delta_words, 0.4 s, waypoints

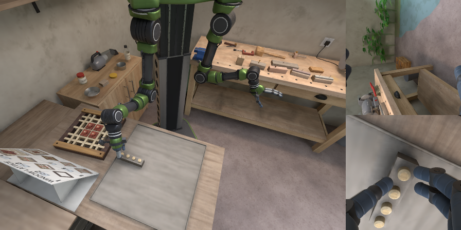R -250 807 430, -1 100 3, -18 -3 98, 25, tips 0 -22 146, 12 21 147, -12 21 147. L 688 734 799, 81 42 -41, -37 91 19, 126, tips 0 75 145, 12 -74 147, -12 -74 147. Base. Camera 882, 3 75 66, 100 -4 0

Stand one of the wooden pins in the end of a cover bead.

R left 1 down 17 tipaway 0 close 1t500500500i500500500m500500500 L right 0i500500500m500500500 B500500500
